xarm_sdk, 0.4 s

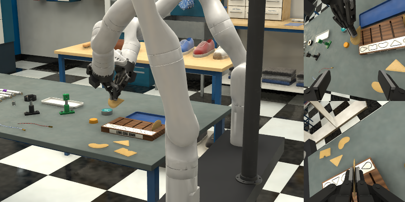R 504 -83 141, -1 67 -74, 81 -43 -39, 3. L 468 67 205, 37 -59 -71, -85 9 -52, 85. Camera -437 1580 672, 41 -87 -28, -91 -42 -1
right.set_servo_cartesian([504.2, -82.8, 141.4, -152.2, -32.8, 46.3])
right.set_gripper_position(28)
left.set_servo_cartesian([468.5, 67.0, 205.0, -143.9, -28.0, -115.0])
left.set_gripper_position(848)

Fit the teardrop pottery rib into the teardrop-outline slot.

right.set_servo_cartesian([507.2, -106.4, 115.8, -164.6, -40.0, 64.7])
right.set_gripper_position(0)
left.set_servo_cartesian([467.1, 89.3, 208.3, -148.1, -25.7, -113.0])
